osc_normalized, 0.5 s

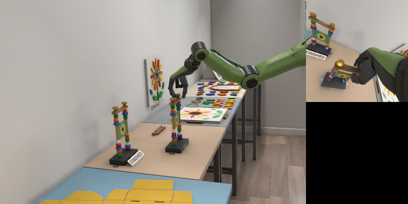R 551 -584 248, 0 0 -100, 22 -97 0, 32, tips 15 23 124, 24 70 125, 8 71 126, -10 40 66. Base. Camera 1554 457 554, -62 -76 -22, -76 64 -6

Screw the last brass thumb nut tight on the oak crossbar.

[-0.200, -0.059, 0.000, 0.005, -0.001, -0.259, 0.36, 0.000, 0.000, 0.000, 0.000, 0.000, 0.000, -0.007, -0.007, -0.008, 0.000, 0.000, 0.000, -0.001, 0.000, -0.003]
